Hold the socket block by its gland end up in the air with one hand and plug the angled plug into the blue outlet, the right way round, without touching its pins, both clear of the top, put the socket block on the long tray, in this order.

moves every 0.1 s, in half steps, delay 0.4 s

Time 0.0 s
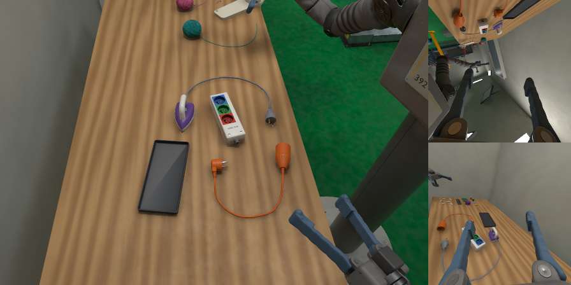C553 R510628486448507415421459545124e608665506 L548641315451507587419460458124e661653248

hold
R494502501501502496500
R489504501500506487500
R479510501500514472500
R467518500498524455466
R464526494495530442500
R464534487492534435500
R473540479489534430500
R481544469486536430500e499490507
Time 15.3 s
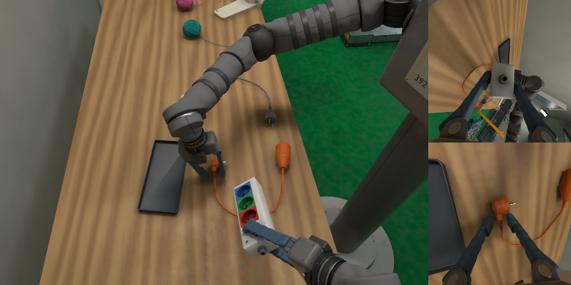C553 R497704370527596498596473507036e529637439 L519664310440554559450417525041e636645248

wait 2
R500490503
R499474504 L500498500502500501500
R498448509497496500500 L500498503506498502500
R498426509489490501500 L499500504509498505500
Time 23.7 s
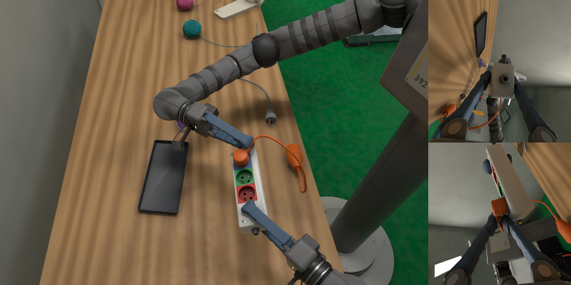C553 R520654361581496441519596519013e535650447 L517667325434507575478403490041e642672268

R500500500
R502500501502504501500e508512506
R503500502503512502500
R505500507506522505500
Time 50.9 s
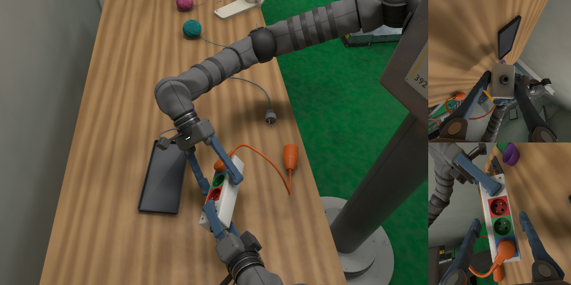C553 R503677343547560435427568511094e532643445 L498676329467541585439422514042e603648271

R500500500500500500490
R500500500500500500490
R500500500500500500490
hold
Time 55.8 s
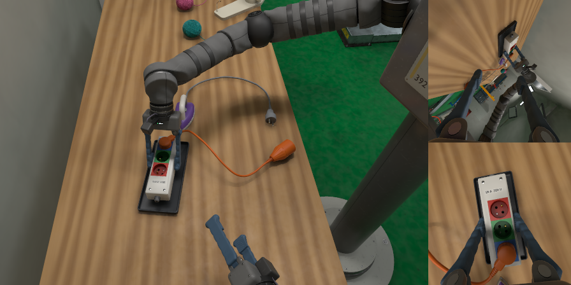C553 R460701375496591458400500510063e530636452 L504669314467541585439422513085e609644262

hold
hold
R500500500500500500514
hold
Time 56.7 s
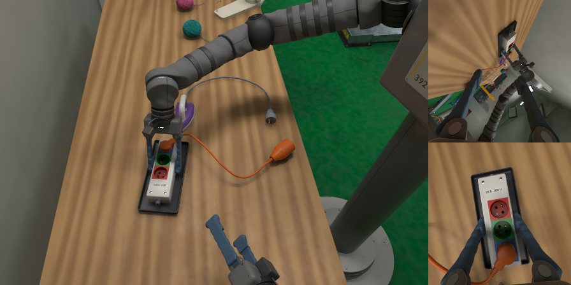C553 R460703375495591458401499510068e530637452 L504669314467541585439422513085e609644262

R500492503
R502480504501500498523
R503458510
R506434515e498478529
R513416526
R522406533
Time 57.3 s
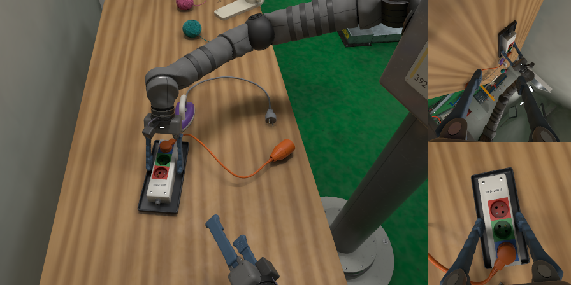C553 R460702375495591458401499510077e530637452 L504669314467541585439422513085e609644262

R530412539500500500500
R536420541
R537438537
R530456526
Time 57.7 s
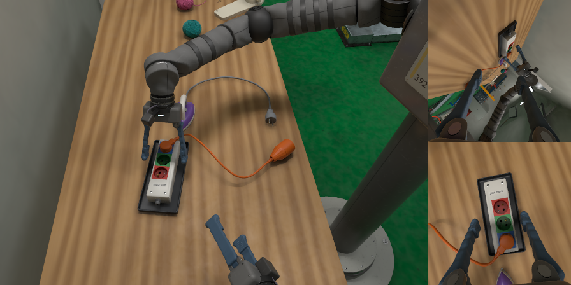C553 R462689379495591458401499510100e530632459 L504669314467541585439422513085e609644262

R520476516
R509488507
hold
hold
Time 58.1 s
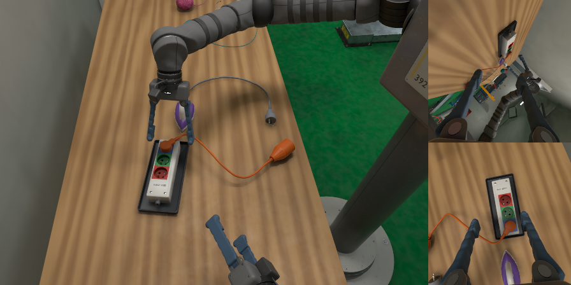C553 R468677385495591458401499510100e532628469 L504669314467541585439422513085e609644262

hold
hold
hold
hold
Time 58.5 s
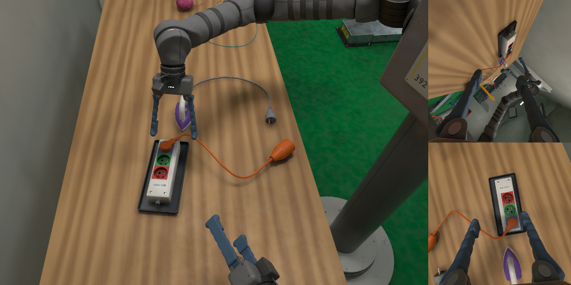C553 R469676386495591458401499510100e532627471 L504669314467541585439422513085e609644262

hold
hold
hold
hold
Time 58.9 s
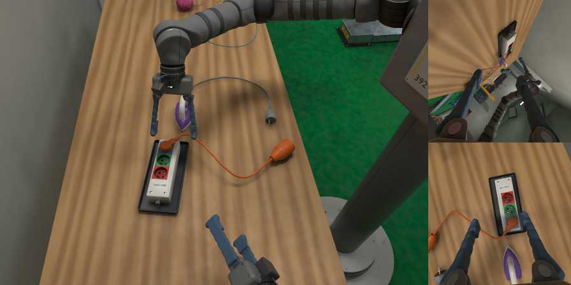C553 R469676386495591458401499510100e532627470 L504669314467541585439422513085e609644262

hold
hold
hold
hold
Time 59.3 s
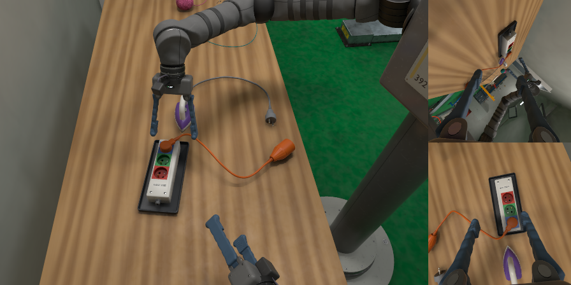C553 R469676386495591458401499510100e532627470 L504669314467541585439422513085e609644262

done
